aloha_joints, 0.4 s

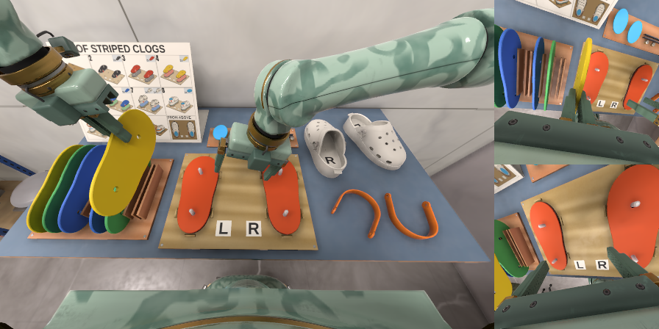R joints 118 23 -102 122 116 -71 116, 388 9 132, 2 31 -95, 0 -95 -31, 110. L joints 97 65 -63 124 146 -124 103, 422 261 212, 7 -17 -98, -1 -99 17, 6. Torso joints 243. Base. Head 0 55. Camera 179 0 457, 57 0 -82, 0 -100 0
[1.697, 1.142, -1.093, 2.163, 2.548, -2.159, 1.798, 0.06, 2.054, 0.410, -1.780, 2.122, 2.019, -1.233, 2.033, 1.00, 0.243, 0.000, 0.000, 0.000, 0.001, 0.960]

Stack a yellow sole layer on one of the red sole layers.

[1.453, 1.154, -0.917, 2.143, 2.457, -1.854, 1.573, 0.07, 1.996, 0.311, -1.643, 2.006, 1.972, -1.087, 1.999, 1.00, 0.242, 0.000, 0.000, 0.000, 0.001, 0.960]
